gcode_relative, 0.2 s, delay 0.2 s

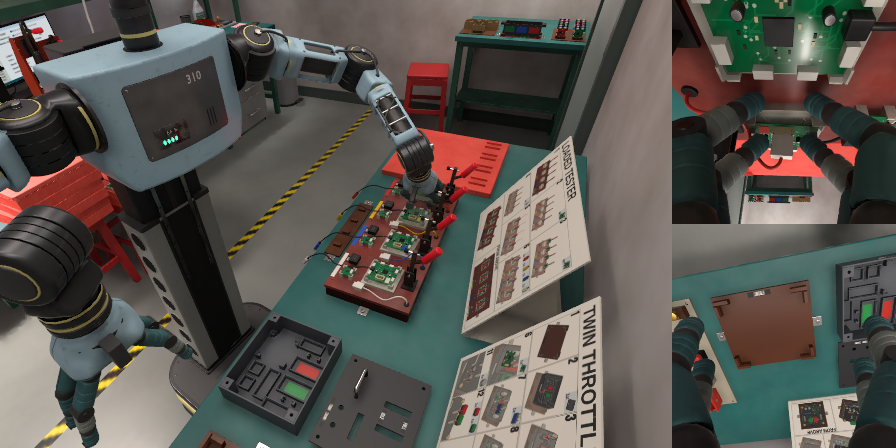R 417 -359 258, 0 0 -100, 0 100 0, 112, tips 19 -66 131, 19 66 131, -19 66 131, -19 -66 131. L 437 440 62, -7 51 -86, -99 -17 -2, 27, tips 19 22 131, 19 -21 131, -19 -20 131, -19 21 131. Base. Camera 787 -400 707, -48 60 -64, 81 59 -5

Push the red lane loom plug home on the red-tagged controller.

T2 G91 G1 X0.3 Y-3.5 Z5.8 A0.1 B-1.8 C0.0 S27.6
